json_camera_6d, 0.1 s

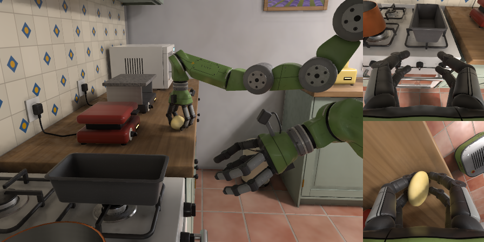R -3 19 1120, 1 95 30, 80 17 -57, 16, tips 19 -16 145, 18 16 145, -18 18 145, -18 -17 145. L 91 110 584, -88 44 20, 7 -30 95, 55, tips 18 36 147, 18 -36 147, -18 -36 147, -18 36 147. Camera 1278, -1 -95 -30
{"right": {"position": [-0.003, 0.019, 1.120], "rotation": [0.600, -0.246, 0.761, 0.800, 0.172, -0.575], "gripper": 0.016, "thumb": [0.019, -0.016, 0.145], "index": [0.018, 0.016, 0.145], "middle": [-0.018, 0.018, 0.145], "ring": [-0.018, -0.017, 0.145]}, "left": {"position": [0.091, 0.110, 0.584], "rotation": [-0.475, -0.848, -0.233, 0.069, -0.300, 0.951], "gripper": 0.055, "thumb": [0.018, 0.036, 0.147], "index": [0.018, -0.036, 0.147], "middle": [-0.018, -0.036, 0.147], "ring": [-0.018, 0.036, 0.147]}}

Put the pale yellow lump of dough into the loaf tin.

{"right": {"position": [-0.002, 0.018, 1.120], "rotation": [0.600, -0.246, 0.761, 0.800, 0.172, -0.575], "gripper": 0.010, "thumb": [0.019, -0.013, 0.145], "index": [0.018, 0.013, 0.144], "middle": [-0.018, 0.013, 0.144], "ring": [-0.018, -0.013, 0.144]}, "left": {"position": [0.091, 0.110, 0.584], "rotation": [-0.475, -0.848, -0.234, 0.069, -0.300, 0.951], "gripper": 0.056, "thumb": [0.018, 0.036, 0.147], "index": [0.018, -0.036, 0.147], "middle": [-0.018, -0.036, 0.147], "ring": [-0.018, 0.036, 0.147]}}
